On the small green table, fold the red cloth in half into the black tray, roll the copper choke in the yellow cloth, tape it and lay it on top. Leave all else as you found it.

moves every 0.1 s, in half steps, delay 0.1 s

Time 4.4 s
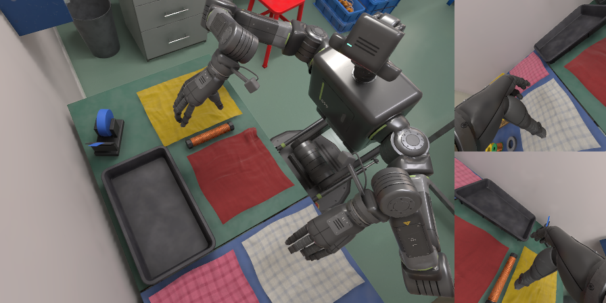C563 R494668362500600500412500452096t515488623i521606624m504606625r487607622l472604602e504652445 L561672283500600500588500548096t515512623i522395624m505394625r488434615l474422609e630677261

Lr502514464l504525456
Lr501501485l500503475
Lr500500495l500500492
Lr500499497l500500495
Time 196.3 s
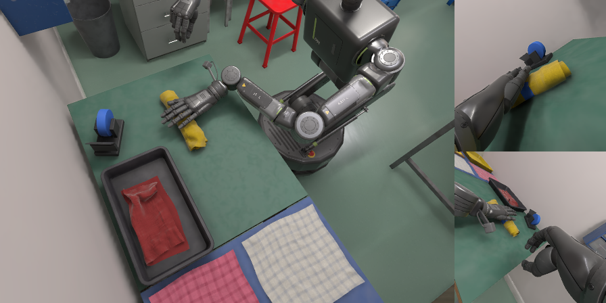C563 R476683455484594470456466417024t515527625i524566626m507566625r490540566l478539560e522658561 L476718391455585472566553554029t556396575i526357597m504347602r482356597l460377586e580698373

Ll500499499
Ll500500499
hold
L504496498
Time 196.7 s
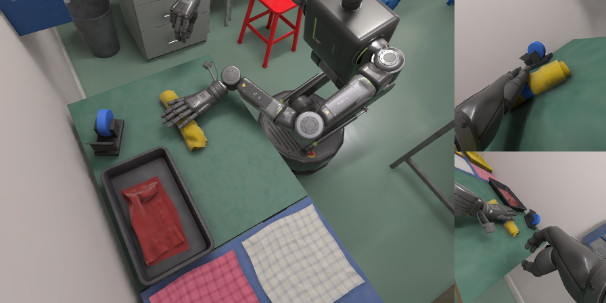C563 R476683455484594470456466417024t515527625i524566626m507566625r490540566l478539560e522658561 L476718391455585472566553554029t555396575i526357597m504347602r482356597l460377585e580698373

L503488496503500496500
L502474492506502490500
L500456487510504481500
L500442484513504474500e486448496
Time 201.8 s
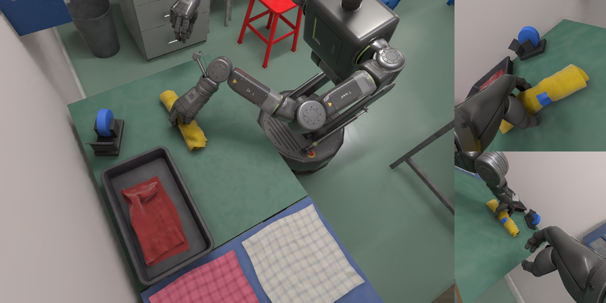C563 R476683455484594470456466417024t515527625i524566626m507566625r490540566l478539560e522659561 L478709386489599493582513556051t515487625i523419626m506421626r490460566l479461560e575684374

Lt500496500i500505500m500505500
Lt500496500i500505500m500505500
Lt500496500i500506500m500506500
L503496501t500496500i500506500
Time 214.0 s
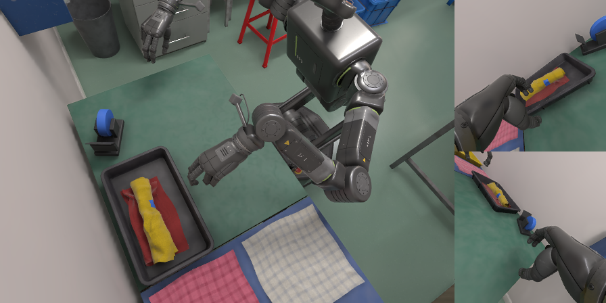C563 R454683432484594470455466417060t515510625i524584626m507584625r490540566l478539560e503658538 L501675322480597488585524547056t515489625i524417625m506418625r490460566l478461560e594676316

L558480532
L533488519503500496500
hold
hold
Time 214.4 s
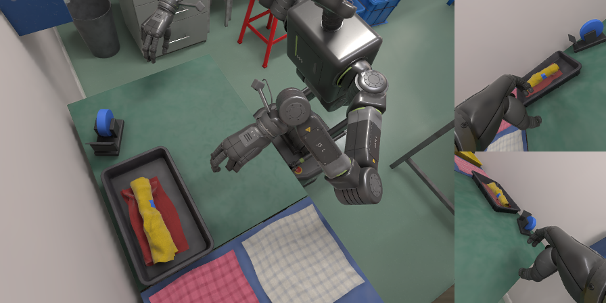C563 R454683432484594470455466417060t515510625i524584626m507584625r490540566l478539560e502658538 L513671329482598489586521547056t515489625i524417625m506418625r490460566l478461560e599675314

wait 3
R503496501
hold
R503496501 L501496502
hold
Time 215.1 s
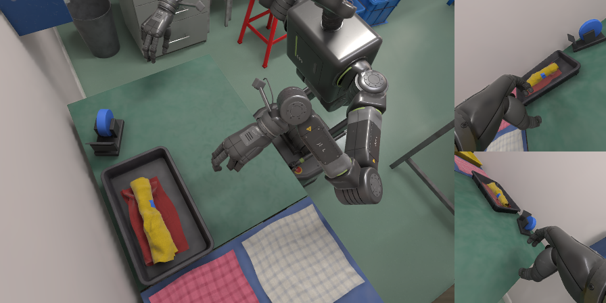C563 R454683432484594470455466417060t515510625i524584626m507584625r490540566l478539560e503658538 L513671329483598489586520548056t515489625i524417625m506418625r490460566l478461560e599674314

hold
hold
hold
hold
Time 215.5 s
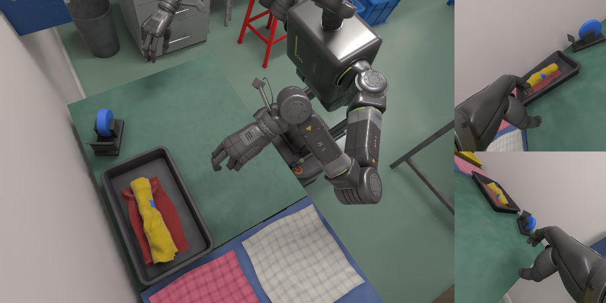C563 R454683432484594470455466417060t515510625i524584626m507584625r490540566l478539560e503658538 L513671329483598489586520548056t515489625i524417625m506418625r490460566l478461560e598674314

hold
hold
hold
hold
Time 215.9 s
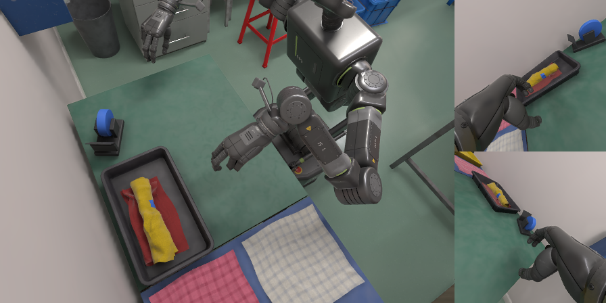C563 R454683432484594470455466417060t515510625i524584626m507584625r490540566l478539560e503658538 L513671329483598489586520548056t515489625i524417625m506418625r490460566l478461560e598674314

done
